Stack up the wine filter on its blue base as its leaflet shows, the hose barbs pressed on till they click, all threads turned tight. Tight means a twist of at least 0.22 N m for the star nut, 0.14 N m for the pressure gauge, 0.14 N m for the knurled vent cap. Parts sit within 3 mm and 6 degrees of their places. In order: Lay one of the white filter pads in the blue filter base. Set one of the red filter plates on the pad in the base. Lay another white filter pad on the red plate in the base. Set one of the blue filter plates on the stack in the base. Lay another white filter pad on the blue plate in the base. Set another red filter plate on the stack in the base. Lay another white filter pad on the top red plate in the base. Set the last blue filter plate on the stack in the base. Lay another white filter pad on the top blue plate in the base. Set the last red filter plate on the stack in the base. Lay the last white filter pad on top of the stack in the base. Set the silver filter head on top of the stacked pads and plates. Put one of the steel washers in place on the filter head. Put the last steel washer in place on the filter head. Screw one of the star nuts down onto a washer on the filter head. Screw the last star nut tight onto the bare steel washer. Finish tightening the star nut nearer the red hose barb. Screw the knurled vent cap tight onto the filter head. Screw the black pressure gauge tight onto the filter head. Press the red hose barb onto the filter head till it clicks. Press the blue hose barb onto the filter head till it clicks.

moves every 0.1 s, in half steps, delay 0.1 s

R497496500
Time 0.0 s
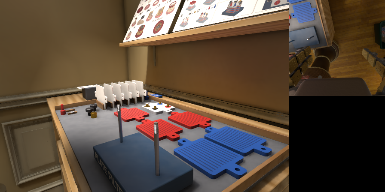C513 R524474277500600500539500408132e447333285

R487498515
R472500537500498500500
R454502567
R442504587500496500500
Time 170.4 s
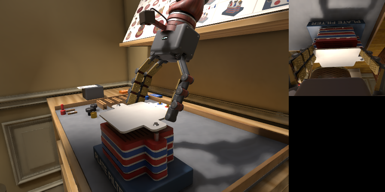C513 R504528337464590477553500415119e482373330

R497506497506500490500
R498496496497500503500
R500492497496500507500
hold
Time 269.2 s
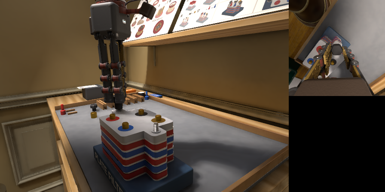C513 R486519348500600500538500593032e452353326

R500496500500626500500
R500496500500626500500
R500496500500620500500
R500496500500594500500
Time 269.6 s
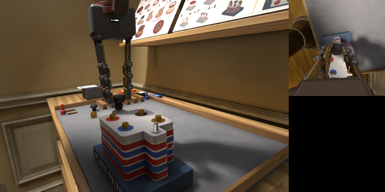C513 R486519348500600500595500530032e452353326

R500496500500564500500
R500496500500546500500
R501496499500542500500
R501496499500542500500
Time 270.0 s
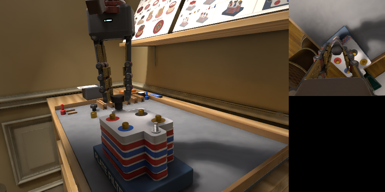C513 R486519348500600499599500485032e452353326

R501496499501548499500
R501496499501574499500
R501498499501604499500
R501498499501620499500
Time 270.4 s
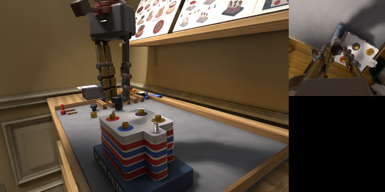C513 R486519348500600499583500445032e452354326

R501498499501624499500
R501498499500626500500
R501498499499626499500
R501498499499626499500
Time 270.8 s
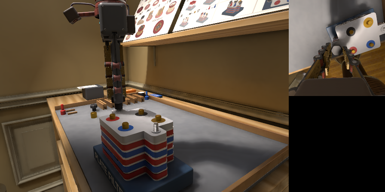C513 R486519348499600500500500400032e452354326

R503498497499626499500
R503498497499626499500
R501498496499624499500
R501498496497624500500
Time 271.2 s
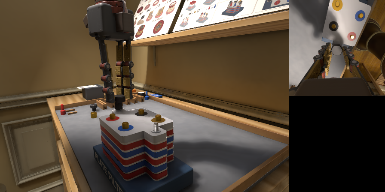C513 R486519348500600501430500428032e452354326

R500498497497626500500
R500498497497626500500
R500498497499626501500
R500498497500624500500
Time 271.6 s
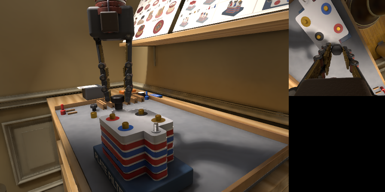C513 R486519348500600500400500508032e452354326

R500498497500616500500
R500498497500576500500
R498496496500532500500
hold
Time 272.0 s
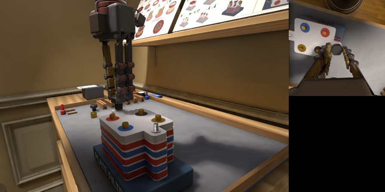C513 R486519348500600500427500568032e452354326

hold
hold
hold
R498496496500500500510
R498496496500500500508
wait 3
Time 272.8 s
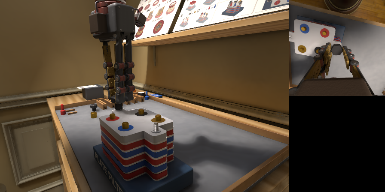C513 R486519348500600500427500569032e452354326

hold
R500498500
hold
R499498499500472500500
